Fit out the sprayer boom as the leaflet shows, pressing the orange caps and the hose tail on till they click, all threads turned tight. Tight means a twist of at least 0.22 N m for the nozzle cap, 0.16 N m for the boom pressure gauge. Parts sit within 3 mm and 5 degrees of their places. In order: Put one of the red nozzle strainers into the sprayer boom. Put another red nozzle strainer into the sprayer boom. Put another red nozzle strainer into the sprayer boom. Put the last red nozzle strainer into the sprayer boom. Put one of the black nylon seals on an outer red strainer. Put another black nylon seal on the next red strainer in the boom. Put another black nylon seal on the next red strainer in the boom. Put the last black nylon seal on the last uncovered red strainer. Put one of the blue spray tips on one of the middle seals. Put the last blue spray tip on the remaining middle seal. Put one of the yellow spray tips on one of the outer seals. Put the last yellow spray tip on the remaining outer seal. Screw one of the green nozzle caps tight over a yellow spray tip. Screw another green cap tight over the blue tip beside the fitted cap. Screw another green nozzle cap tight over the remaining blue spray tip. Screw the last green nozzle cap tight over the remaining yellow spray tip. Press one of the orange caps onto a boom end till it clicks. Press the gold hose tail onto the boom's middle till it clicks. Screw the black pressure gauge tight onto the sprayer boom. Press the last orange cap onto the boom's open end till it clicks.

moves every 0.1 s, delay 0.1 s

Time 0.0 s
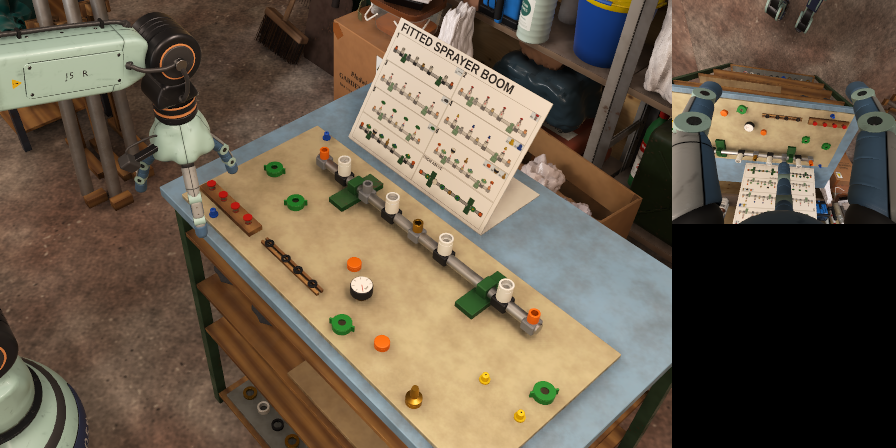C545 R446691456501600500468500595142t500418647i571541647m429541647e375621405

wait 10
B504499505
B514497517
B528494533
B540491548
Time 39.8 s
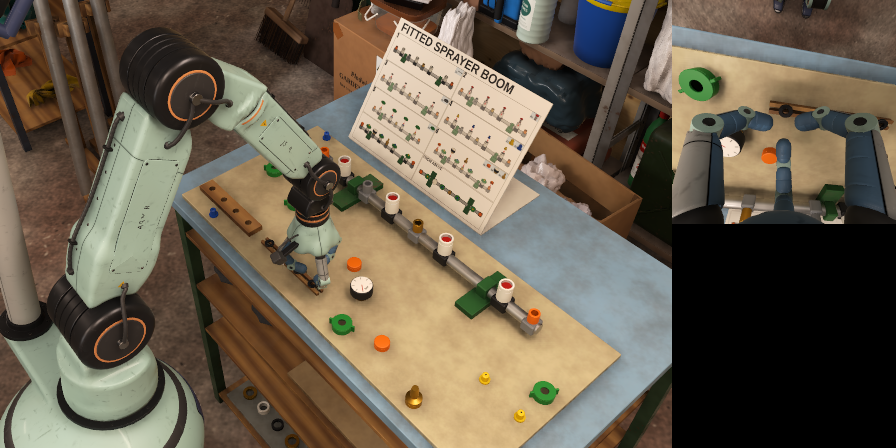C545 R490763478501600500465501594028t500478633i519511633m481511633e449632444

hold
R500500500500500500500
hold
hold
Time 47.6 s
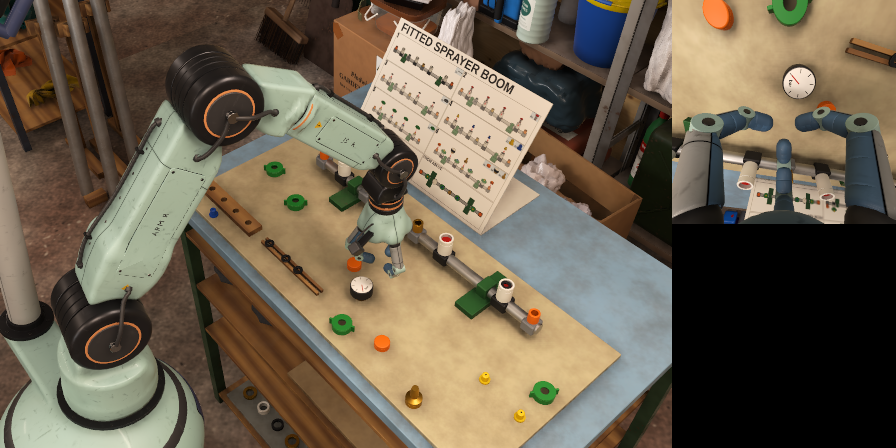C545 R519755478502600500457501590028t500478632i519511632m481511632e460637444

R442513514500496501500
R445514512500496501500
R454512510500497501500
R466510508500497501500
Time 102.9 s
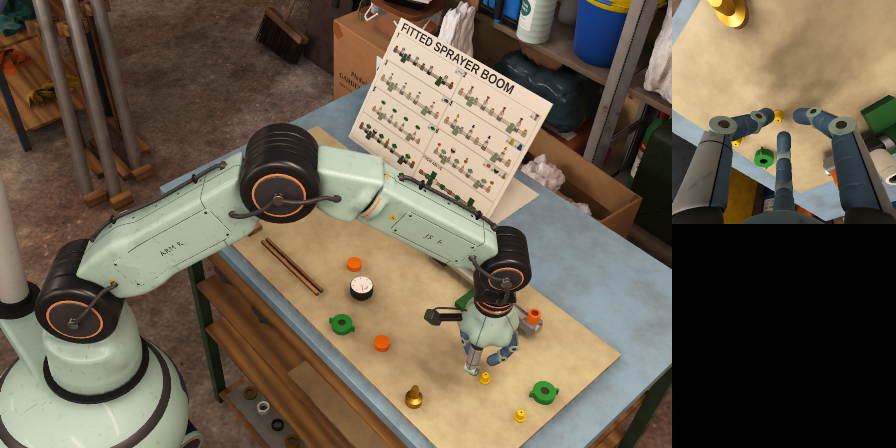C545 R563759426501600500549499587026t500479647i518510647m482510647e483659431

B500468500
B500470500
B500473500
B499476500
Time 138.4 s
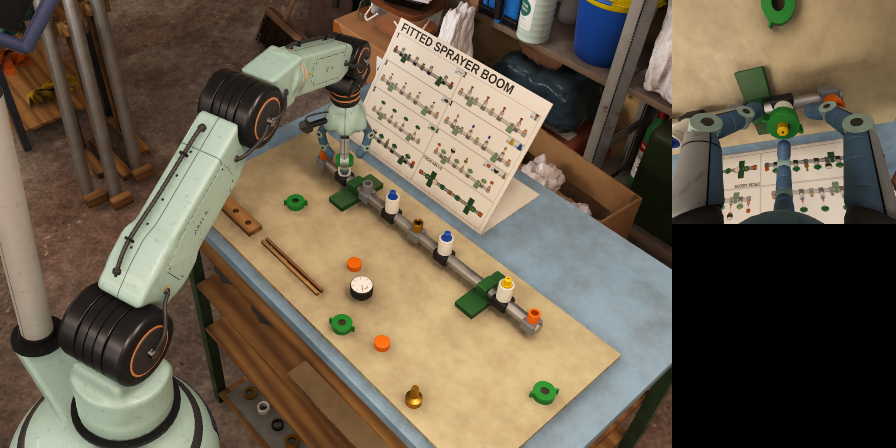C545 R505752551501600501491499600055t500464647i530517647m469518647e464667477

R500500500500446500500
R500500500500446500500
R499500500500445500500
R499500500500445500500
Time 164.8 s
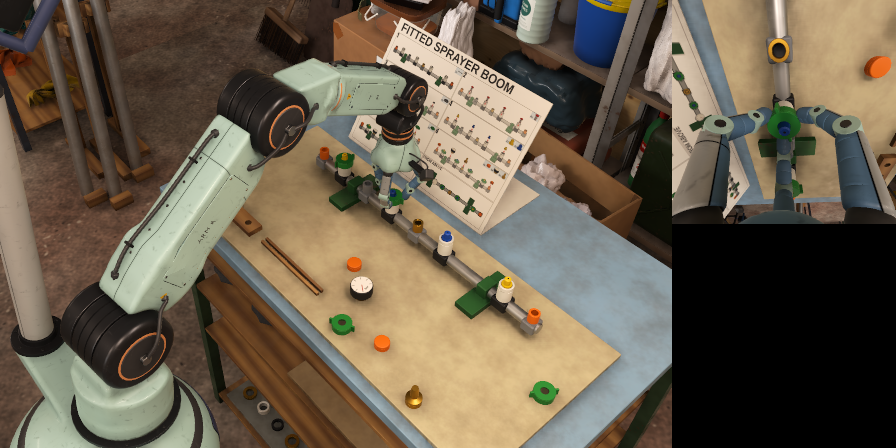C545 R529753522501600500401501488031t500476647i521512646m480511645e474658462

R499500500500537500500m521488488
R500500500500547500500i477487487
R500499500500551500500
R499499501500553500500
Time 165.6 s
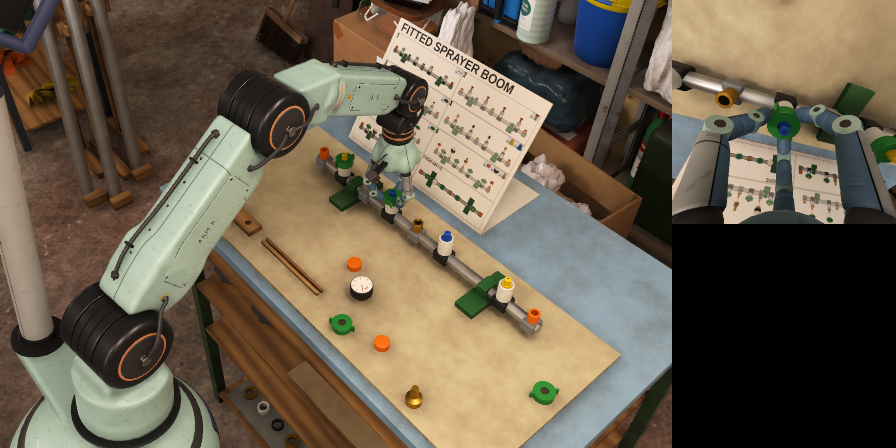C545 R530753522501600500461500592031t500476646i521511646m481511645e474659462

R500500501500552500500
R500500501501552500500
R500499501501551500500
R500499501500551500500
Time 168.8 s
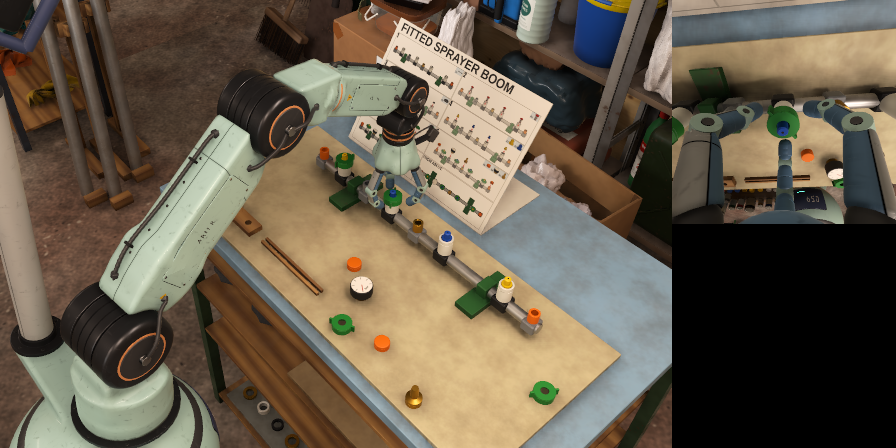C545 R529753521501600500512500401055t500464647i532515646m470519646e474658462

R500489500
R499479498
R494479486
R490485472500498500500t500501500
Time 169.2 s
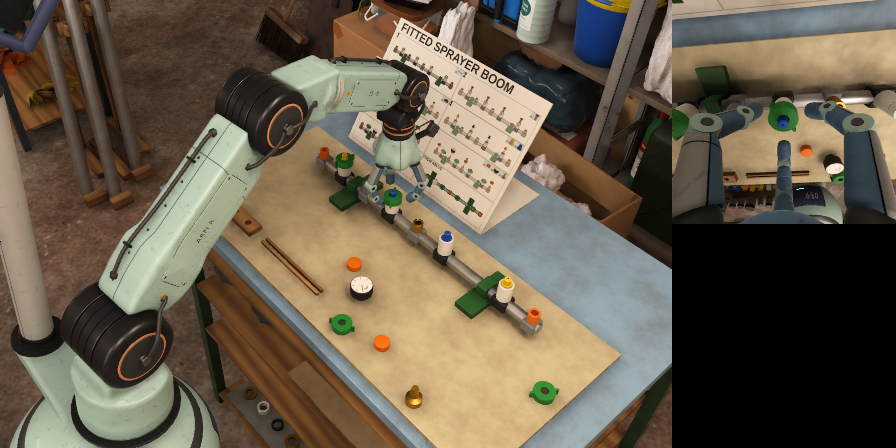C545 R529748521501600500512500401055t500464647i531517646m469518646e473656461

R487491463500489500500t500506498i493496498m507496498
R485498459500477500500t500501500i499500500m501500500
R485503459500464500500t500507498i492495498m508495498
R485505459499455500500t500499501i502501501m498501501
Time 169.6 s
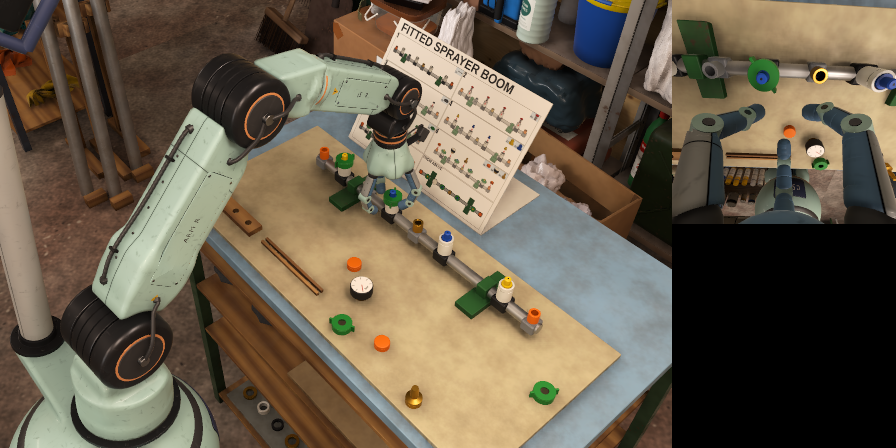C545 R524744507501600501529501404048t500467646i527516645m473516645e468645451

R485506460499452500500
R485507459499451500500
R485508460500451501500
R485509460500450501500
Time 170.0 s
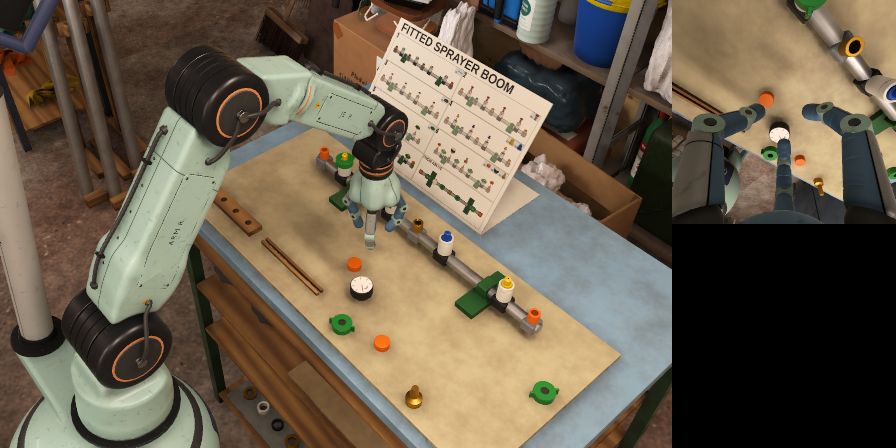C545 R518746491501600501578499438049t500467647i528516646m472516646e462636441

R485510461499450500500
R485511461499451500500
R485513462499451500500
R485515463500450500500
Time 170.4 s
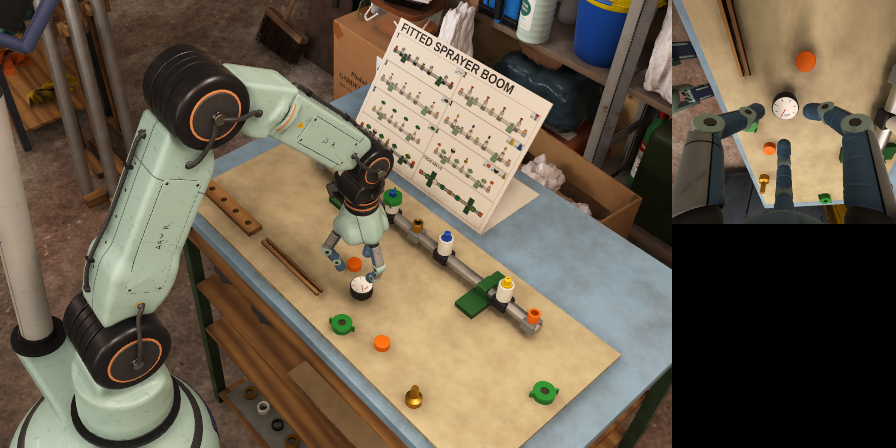C545 R511751471501600501599499516051t500467647i529516646m471517646e458631433

R486516467500450500500
R489515472499452500500
R492512481499460500500
R496507490499470500500
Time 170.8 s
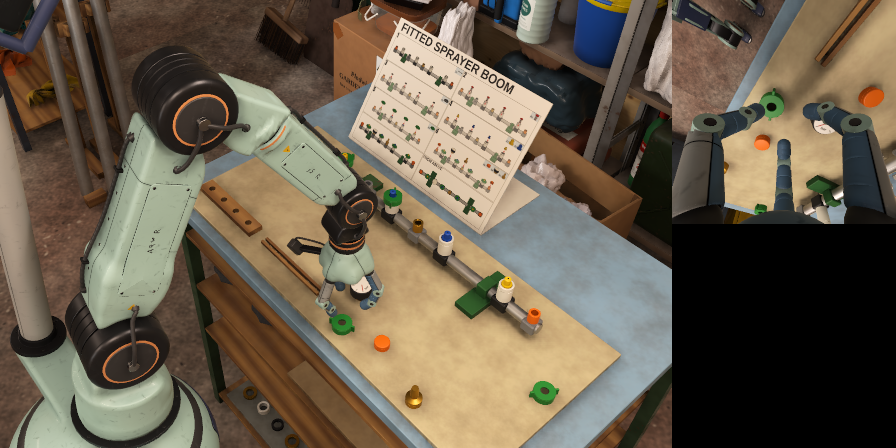C545 R505758457501600501562499578051t500467647i529516646m471517646e456629429

R498503496499483500500
hold
hold
hold
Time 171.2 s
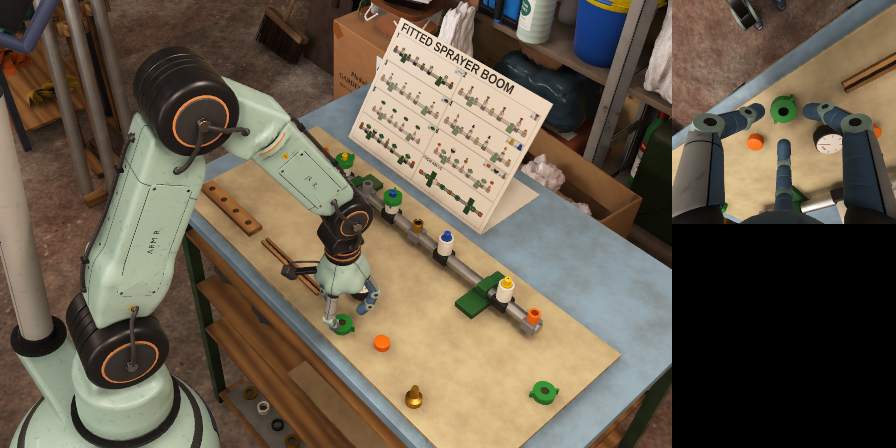C545 R504760454501600500537500593051t500467647i529516646m471517646e456629429

R500505500
R500510500
R500512500
R500512500
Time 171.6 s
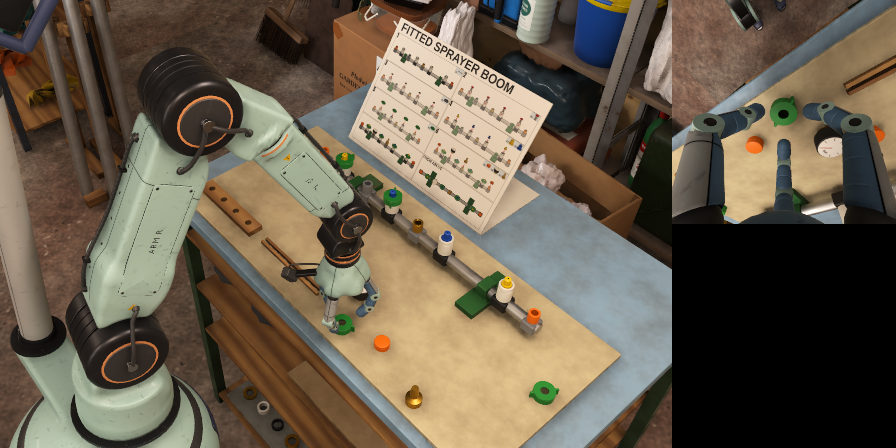C545 R504762454501600500538500593051t500467647i529516646m471517646e458630430

R500512500
R500511500t500505500i496498500m504498500
R500508500
R500505500t500506500i496498500m504498500
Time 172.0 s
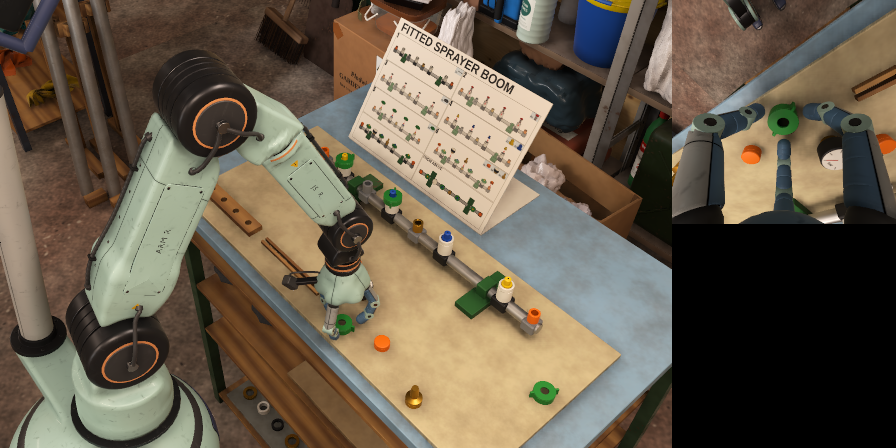C545 R504767454501600500538500593050t500468647i528516646m472516646e461632432

Rt500505500i496498500m504498500
Rt500505500i496498500m504498500
Rt500505500i496498500m504498500
Rt500505500i496498500m504497500
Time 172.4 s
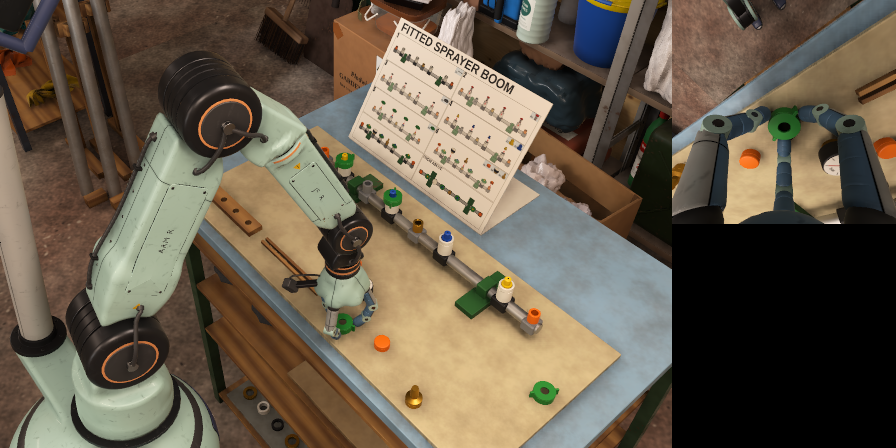C545 R504769454501600500538500593037t500475647i523513646m476514646e462633432

Rt500503499i497498499m503498499
Rt500507497i491494496m509494496
Rt500512494i485491492m515491492
Rt500513494i484490492m517490492
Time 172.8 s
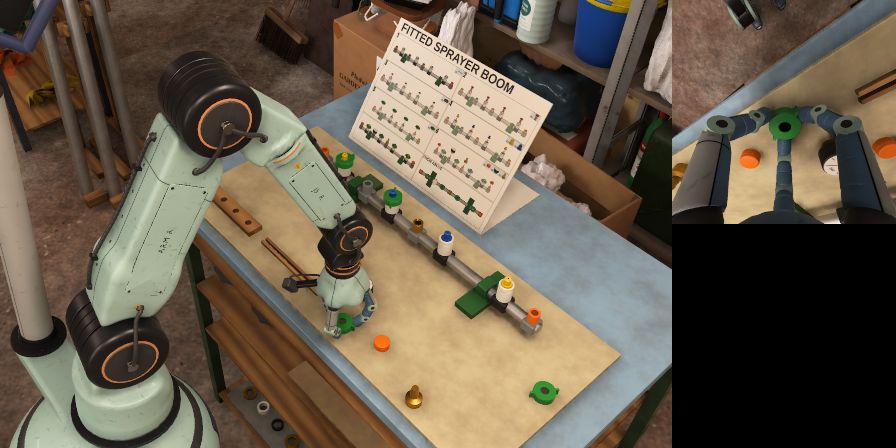C545 R504769454501600500538500593034t500477647i522513647m478513647e462633432

R500497500
R500494500i485491493m516491493
R500492500
R501489501
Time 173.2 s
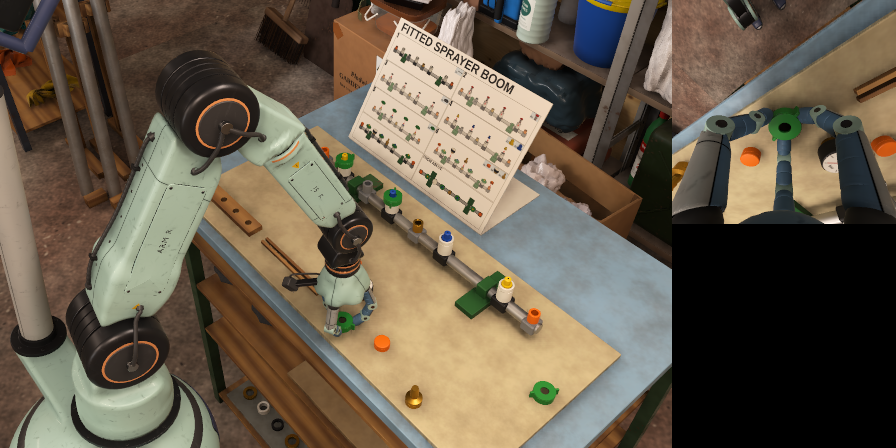C545 R504767454501600500538500593032t500478646i521512646m478513646e461632432

R506486504
R512483509500498500500
R522481517500489500500
R531479524500477500500
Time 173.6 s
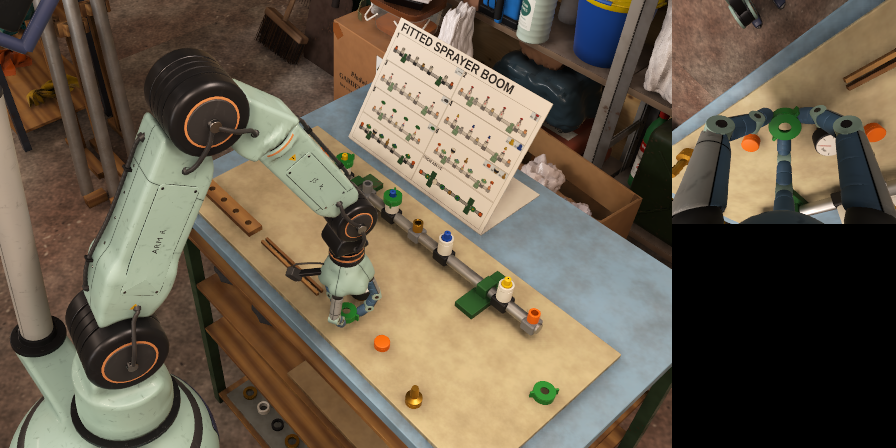C545 R507761456501600500537500593032t500478646i521512646m478513646e459631430

R535480527500466501500
R536481528500457500500
R535483528501454500500
R535484529501453500500
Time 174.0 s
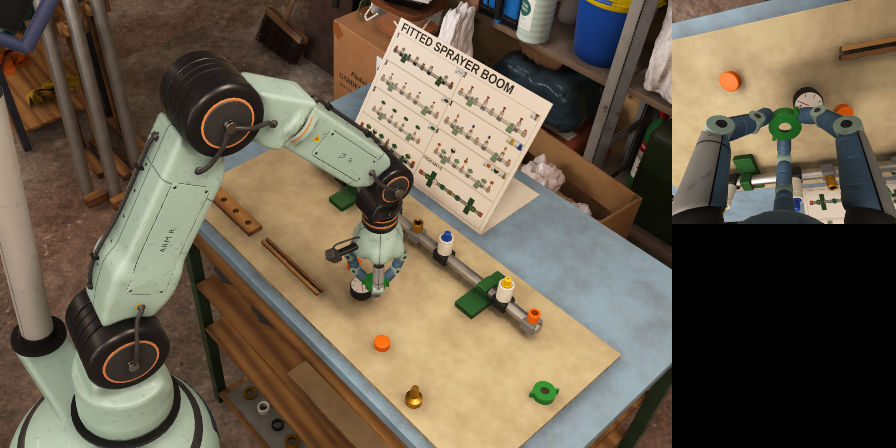C545 R521752467501600500489500599032t500478646i521513646m478513646e463634434

R537486529500453500500
R537488529500453499500
R537489529501453499500
R536491529501453500500
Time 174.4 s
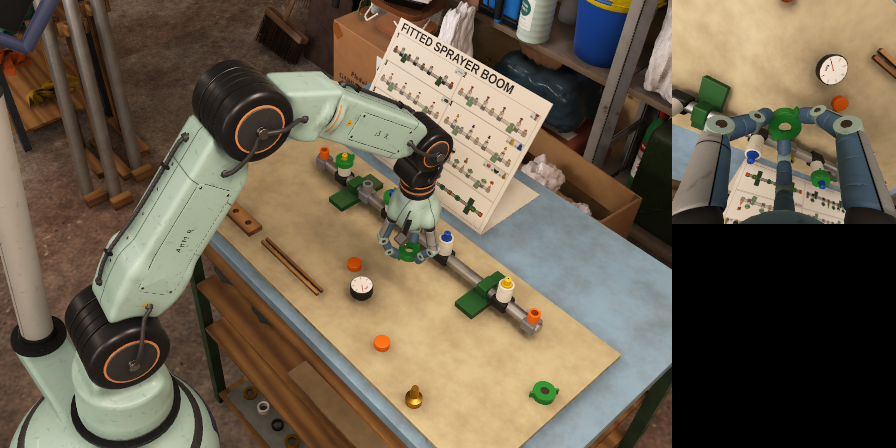C545 R537746480500600499427501568032t500478646i521513646m478513646e472641440

R532495525501453500500
R527498521501455499500
R518500514501462499500
R510501508500471499500
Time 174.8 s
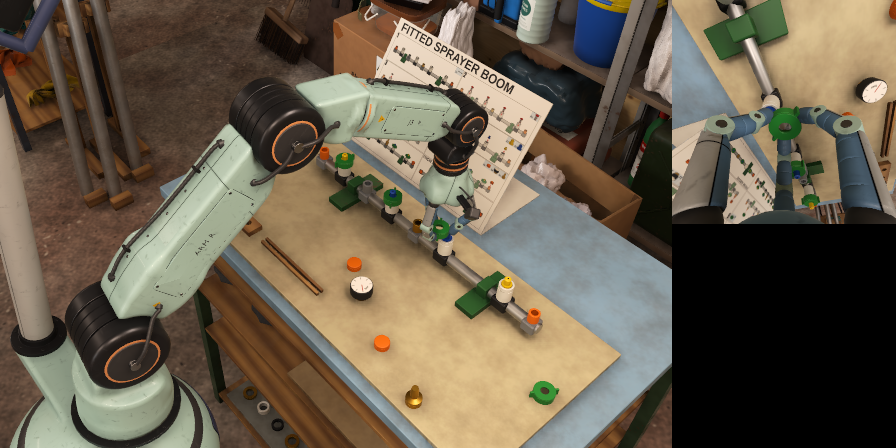C545 R551743491500600500400500505032t500478646i521513646m478513646e481653447

R504501503500484499500
R501500501
hold
hold
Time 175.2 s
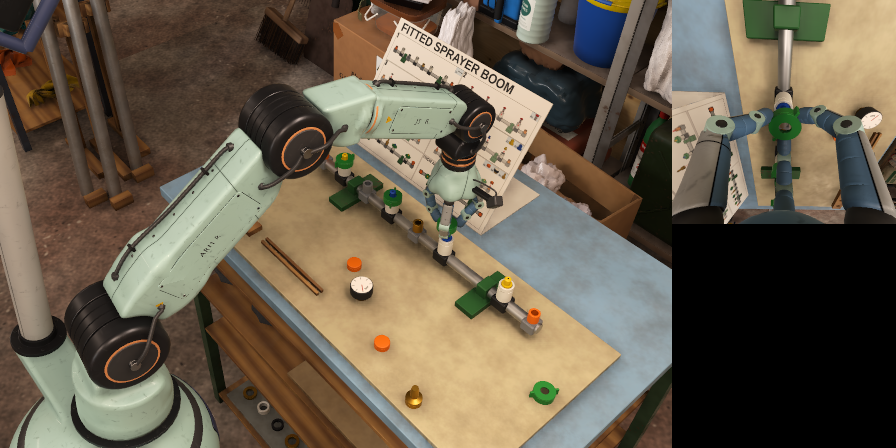C545 R553744493501600500403501478032t500478646i521513646m478513646e483655448

R501505500
R501510500
R501512500
R501511500
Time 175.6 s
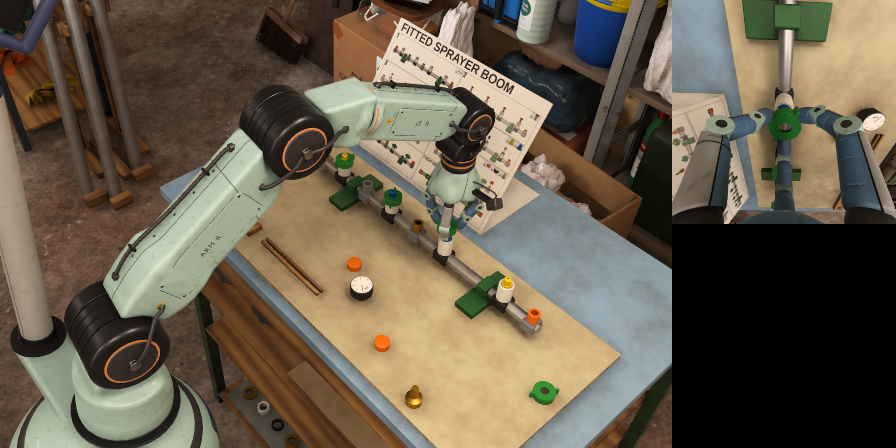C545 R554746493501600500402501478032t500478646i521513646m478513646e484656448

R501511500
R500511500
R500509500
R500505500
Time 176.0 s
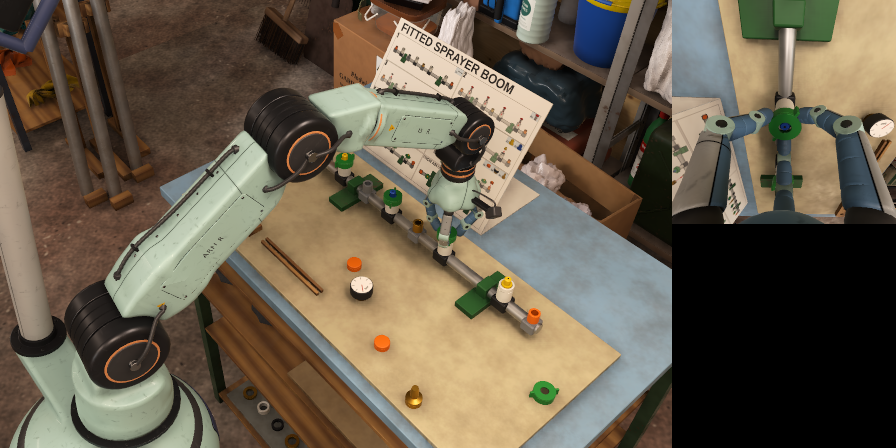C545 R554750493501600500402501478032t500478646i521513646m478513646e485658449

R500502500
hold
hold
R500501500500511500500i486490493m516492493
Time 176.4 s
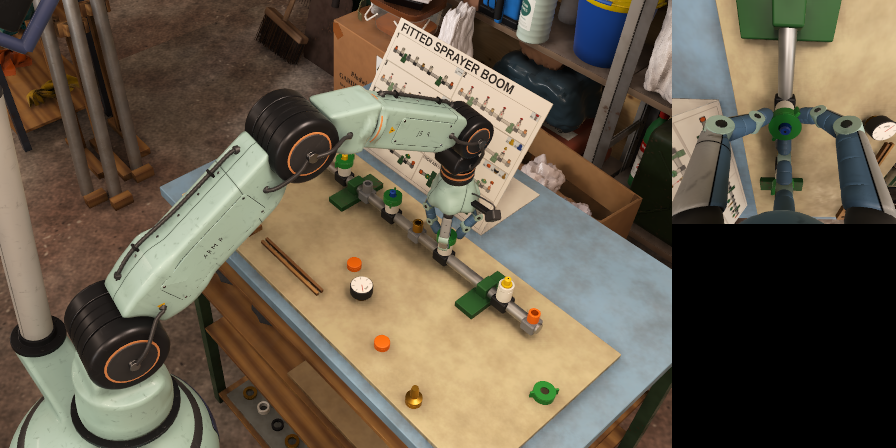C545 R554752493501600500402501478032t500478646i521513646m479513646e485658449

R500501500500525500500
R500501500500538500500
R499501500500548500500
R499501500500553500500
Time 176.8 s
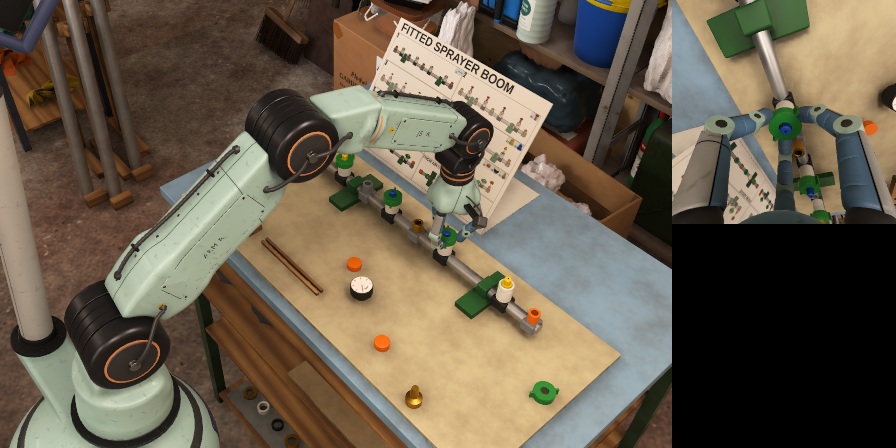C545 R554752493501600500402501520032t500477646i522512646m480514646e485658449

R499502500500554500500
R499502499501553500500i484492493m514491493
R499501500501554500500
R499501500500554501500
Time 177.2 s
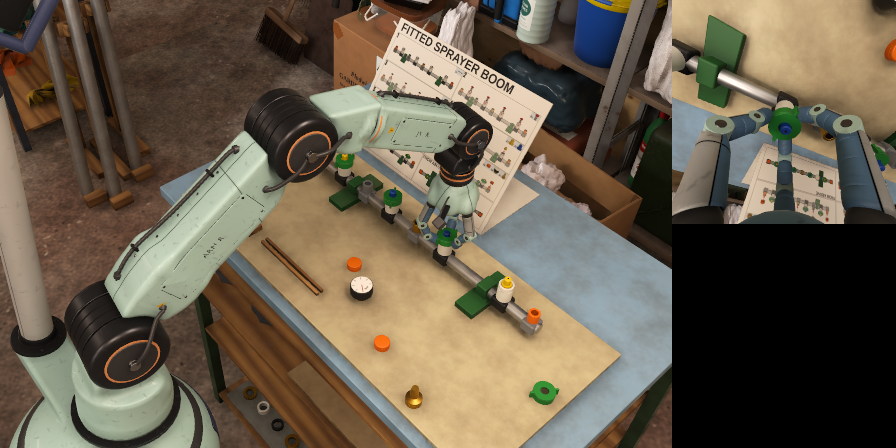C545 R554752493502600500447501585032t500477646i521512646m480513646e485658449

R499501500500553501500
R499501500500554500500
R499501501500554500500
R499501501500553500500
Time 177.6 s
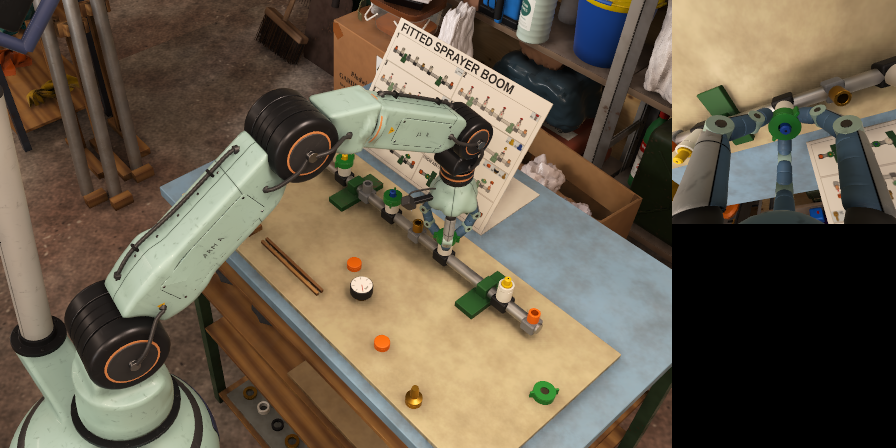C545 R554752493501600500525500597032t500477646i521512646m479513646e485658449

R499501501500554500500
R499501501500554500500
R499501501500554500500m515490493
R500501501500553500500
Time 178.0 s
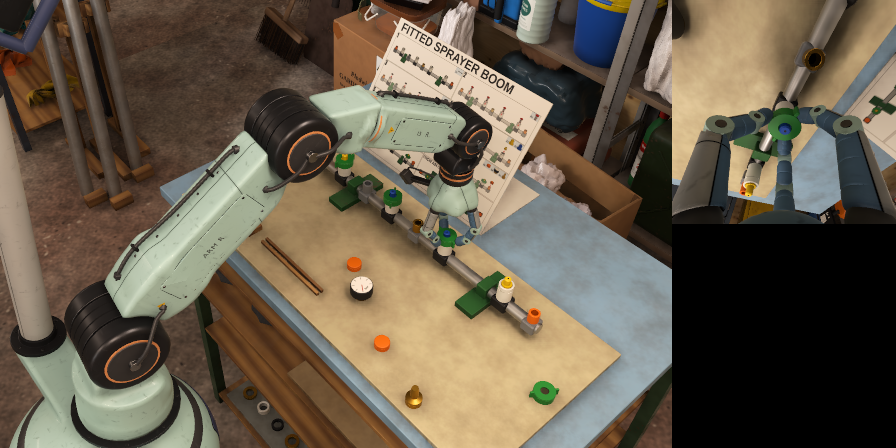C545 R553752493501600500587499548032t500477646i521512646m479513646e485658449

R500501501501553500500
R500501501501554500500
R500501501500554500500
R500501501500553500500
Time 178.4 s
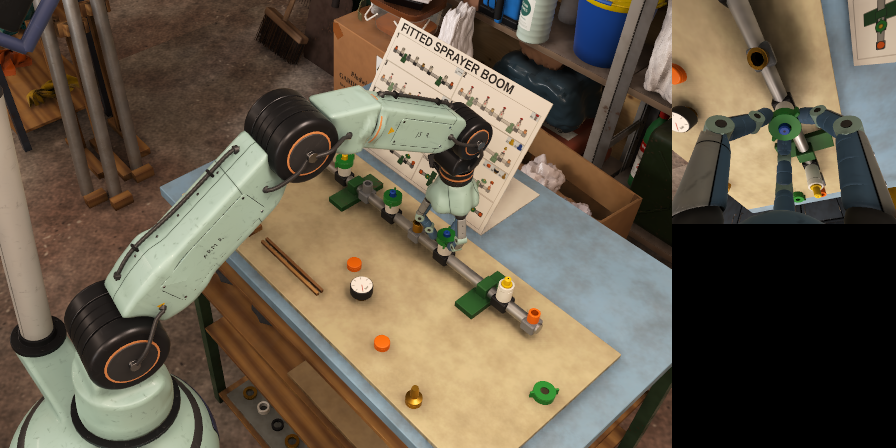C545 R553752493501600501596499471032t500477646i521512646m479513646e485658449

R500501501500554500500
R500501501500554500500
R500501501500553500500
R501501501500554500500
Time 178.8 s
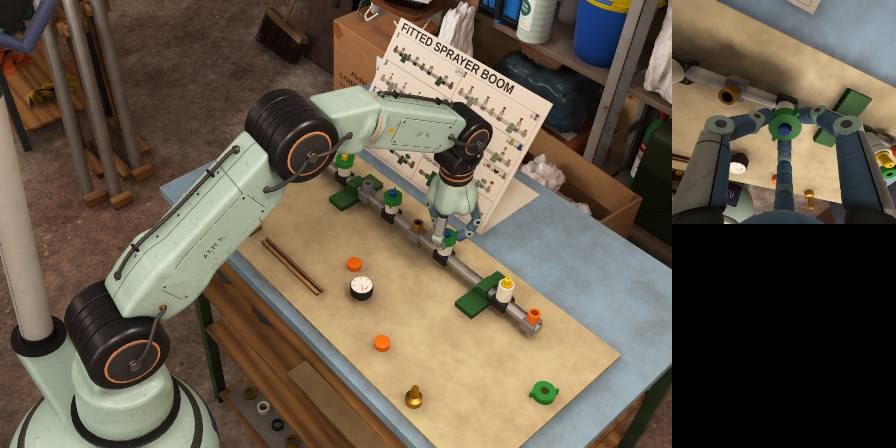C545 R554752493501600500545500411032t500478646i521513646m479513646e485658449

R501501501500554500500
R500501500500553500500
R500501500500552500500
R500501500500543500500
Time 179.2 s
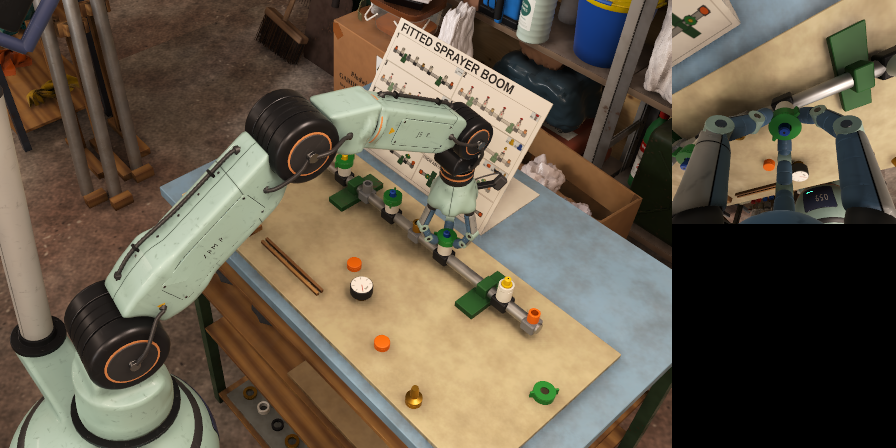C545 R554752493501600500467501406032t500477646i521512646m479513646e485658449

R500501500500531500500t500509496i489493495m511492494
R500501501500516500500t500503499i496498499m504497499
R500500501500504500500t500499500i501501500m499501500
R500500500500498500500t500497500i502502500m497502500
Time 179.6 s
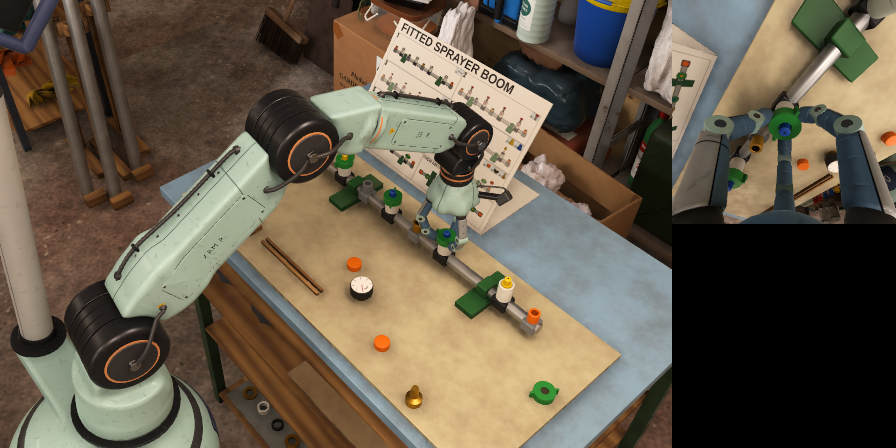C545 R554752493501600500434501425033t500477646i522512646m479513646e485658449

R500500500500495500500t500495500i504502500m495502500
R500500500500491500500t500488500i509505500m490504500
R500500500500485500500t500490500m493503500
R500500499500470500500t500494500i505503500
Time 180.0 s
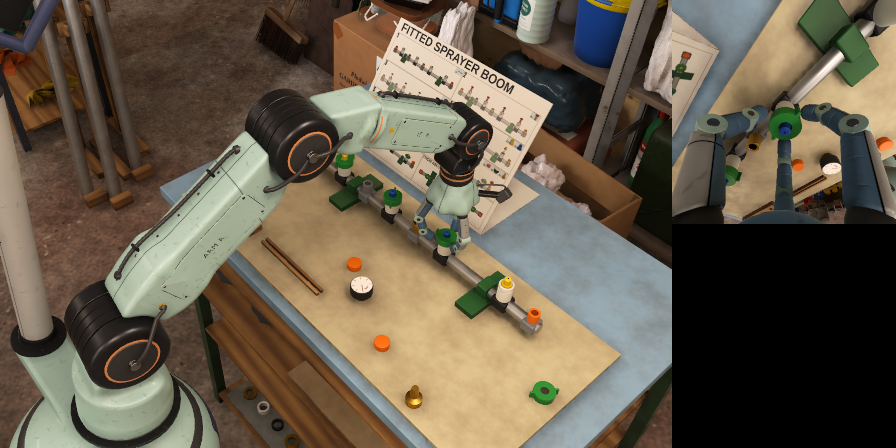C545 R554752493501600500442501419049t500468646i528516646m472516646e485658449

R500500499500454500500i501501500
R500499499500448500500
R500500499500447500500
R500500500500446500500
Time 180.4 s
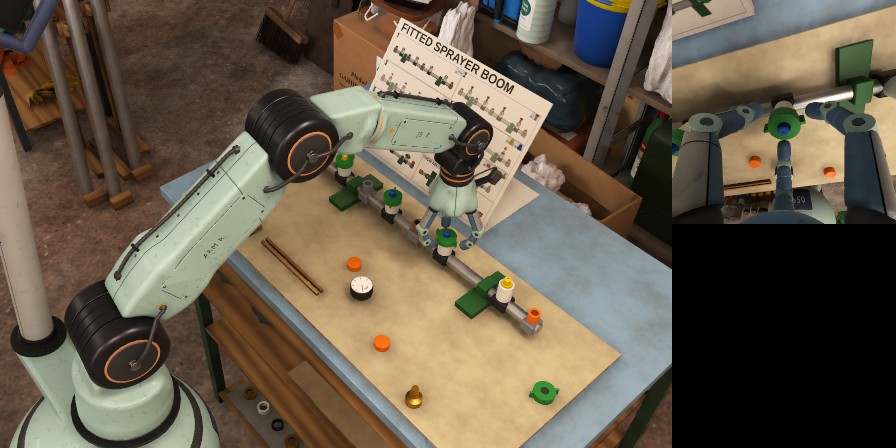C545 R554752493501600500505500400055t500464646i531518646m470518646e485658449

R500500500500446500500
R500500500500447500500
R500500500500447500500
R501500500500447500500
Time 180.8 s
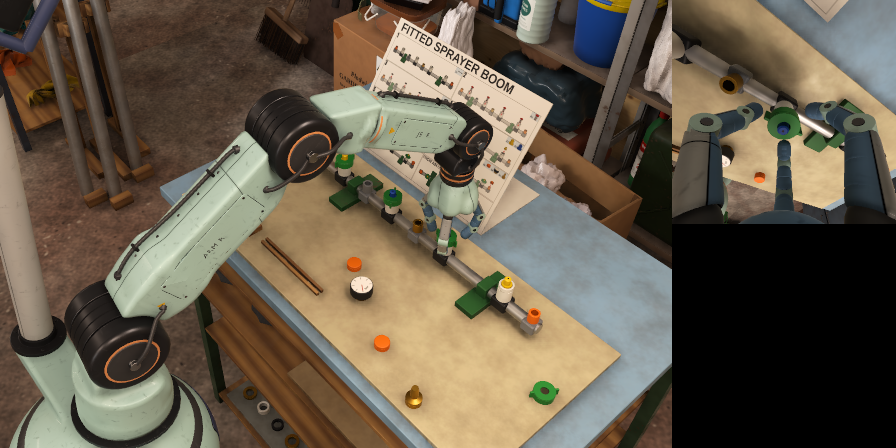C545 R554752493501600500576499435055t500464646i531518646m470518646e485658449

R501500500500446500500
R500500500500446500500
R500500501500446500500
R500500501500447500500
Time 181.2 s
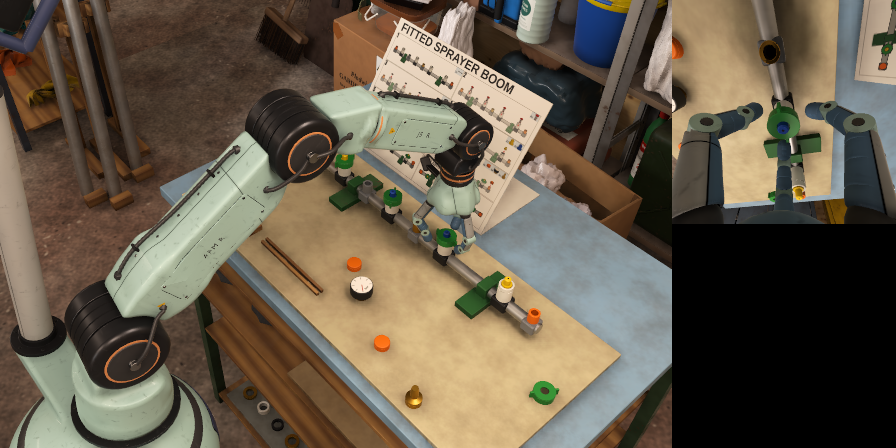C545 R554752493501600500599499510055t500464646i531518646m470518646e485658449

R500500501500448500500
R500500500500457500500
R500500500500467500500t500505500i496498500m503498500
R500500500500482500500
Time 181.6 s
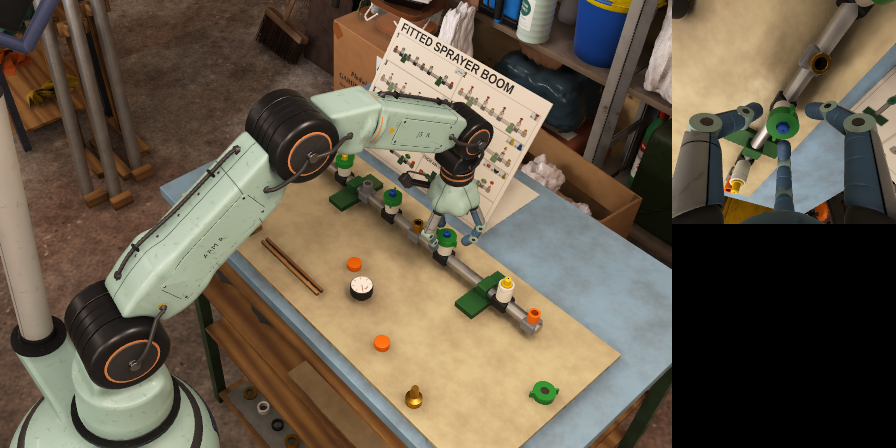C545 R554752493501600500569499572055t500464646i531518646m470518646e485658449

R500500500500494500500m503498500
Rt500504500i497498500m503498500
Rt500504500i497498500m503498500
Rt500504500i497498500m503498500
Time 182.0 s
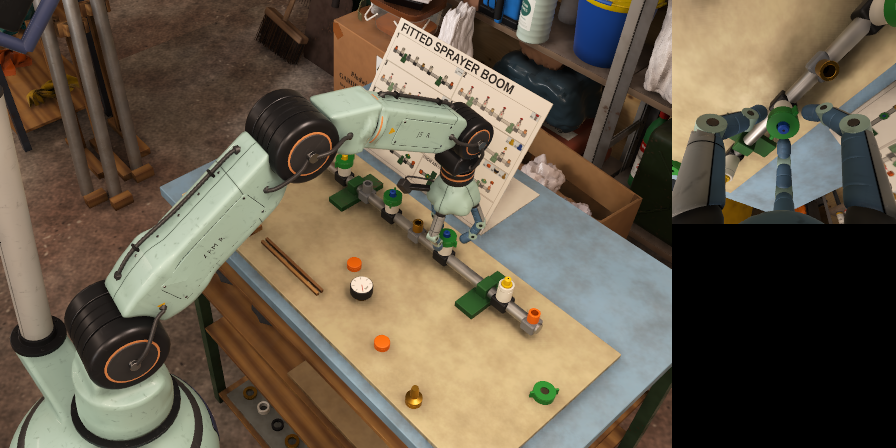C545 R554752493501600500561499579045t500471646i527516646m474515646e485658449

Rt500504500i497498500m503498500
Rt500504500i497498500m503498500
Rt500499500i497498500m503498500
Ri497498501m503498501
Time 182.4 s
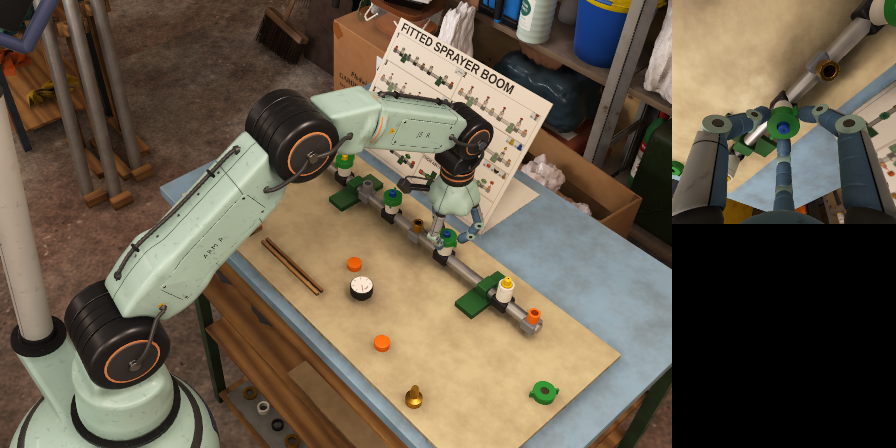C545 R554752493501600500561499579037t500474647i523513646m477513646e485658449

Rt500499500i497498501m503498501
Ri496498500m504498500
Rt500503499i496498498m504498498
Rt500509497i490495495m510495495
Rt500513495i484491492m516491492
Rt500513495i484491492m516491492
R500500500500502500500i484491492
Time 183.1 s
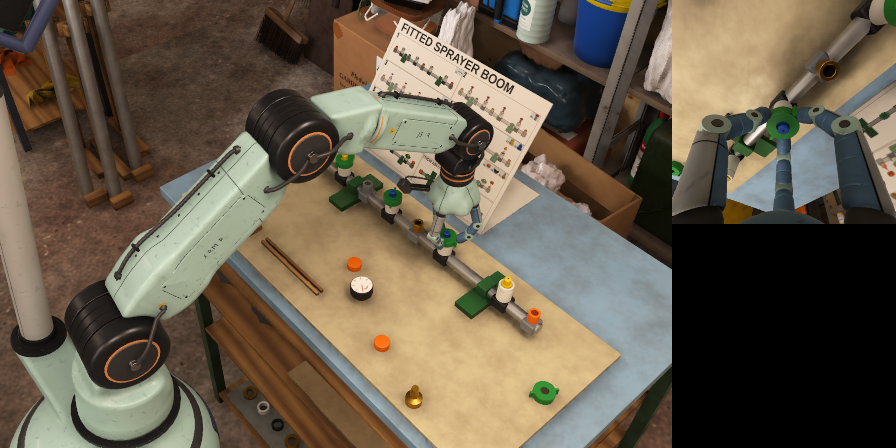C545 R554752493501600500561499579032t500475646i520511646m480511646e485658449

R500500500500512500500
R500500500500524500500
R500500500500537500500
R500500500500547500500
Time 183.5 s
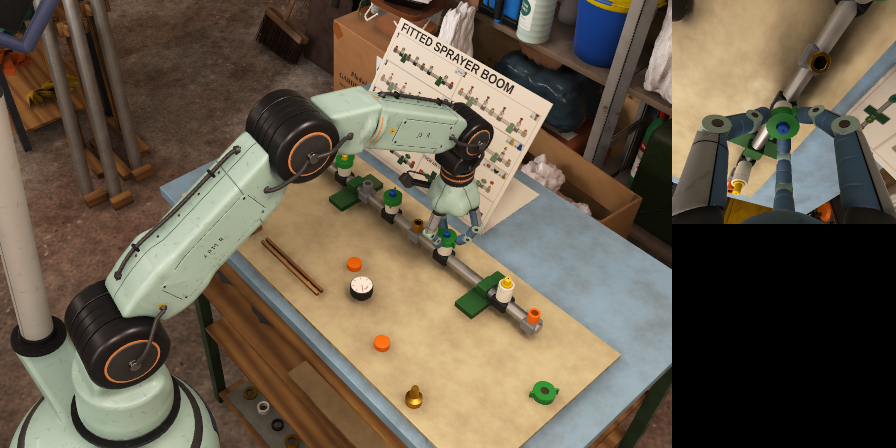C545 R554752493501600500579499561032t500475646i520511646m480511646e485658449

R500500500500552500500
R499500500500553500500
R499500500500554500500
R499500500500553500500
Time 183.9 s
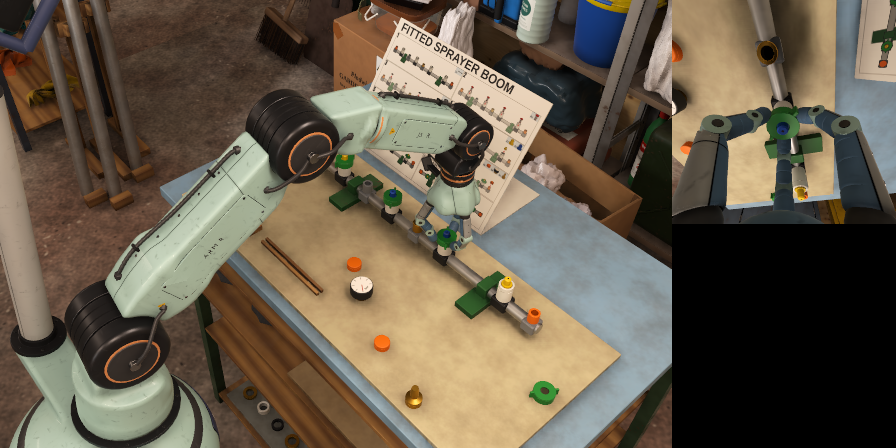C545 R554752493501600500599499488032t500475646i520511646m480512646e485658449

R499500500500553500500
R499500500500553500500
R499500500500553500500
R499500500500552500500
